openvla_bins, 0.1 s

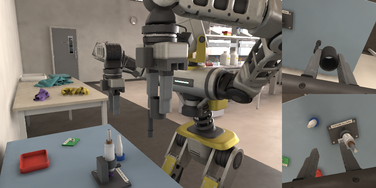R -100 59 748, 0 98 20, 43 18 -88, 44. L 36 22 410, 0 98 20, 49 18 -86, 32. Base. Camera 1208, 0 -98 -20

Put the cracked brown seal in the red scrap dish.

126 137 115 128 128 128 101 128 128 128 128 128 128 43 128 128 128
